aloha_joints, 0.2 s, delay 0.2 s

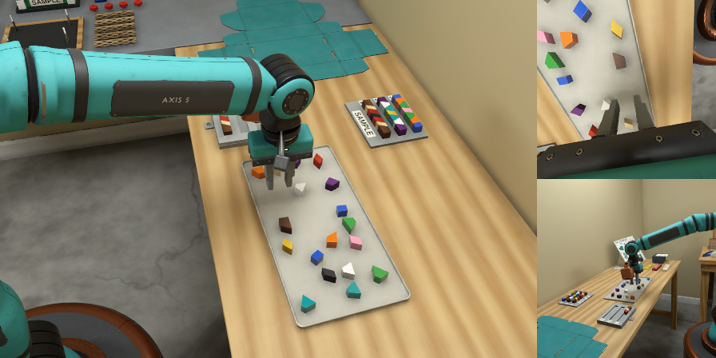R joints 8 -2 111 1 71 -74, 613 -76 73, 0 1 -100, -91 40 1, 26. Camera 215 -580 758, 41 55 -73, 80 -60 0
[0.140, -0.038, 1.943, 0.011, 1.237, -1.299, 0.24]

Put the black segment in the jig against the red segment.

[0.379, -0.016, 1.939, 0.000, 1.214, -1.526, 0.24]
